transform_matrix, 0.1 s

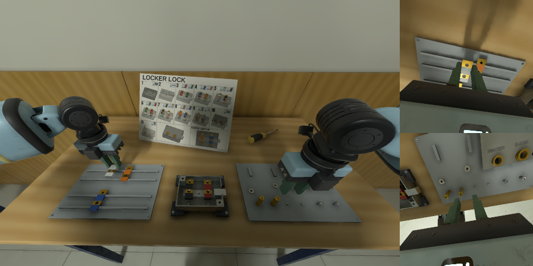R 383 -241 102, 0 0 -100, 1 -100 0, 29. L 500 306 54, 0 0 -100, -2 -100 0, 23. Base. Head 0 40. Camera 209 0 441, 77 0 -64, 0 -100 0
right matrix: 1.000 0.010 0.000 0.383 0.010 -1.000 0.001 -0.241 0.000 -0.001 -1.000 0.102; gripper: 0.029
left matrix: 1.000 -0.017 0.003 0.500 -0.017 -1.000 0.000 0.306 0.003 0.000 -1.000 0.054; gripper: 0.023
base: 0.000 0.000 0.000
head: 0.001 0.699

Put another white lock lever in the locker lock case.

right matrix: 1.000 0.010 0.001 0.383 0.010 -1.000 0.001 -0.241 0.001 -0.001 -1.000 0.103
left matrix: 1.000 -0.020 0.001 0.494 -0.020 -1.000 0.000 0.276 0.001 0.000 -1.000 0.071; gripper: 0.015
